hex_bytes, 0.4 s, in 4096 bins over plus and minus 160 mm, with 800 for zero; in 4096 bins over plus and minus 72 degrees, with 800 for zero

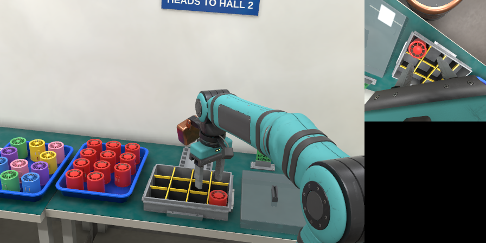R 103 705 1054, 0 100 0, -80 0 -60, 60. Camera 806, 2 45 89, 100 -4 0

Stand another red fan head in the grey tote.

2CEAC57CE800800800749
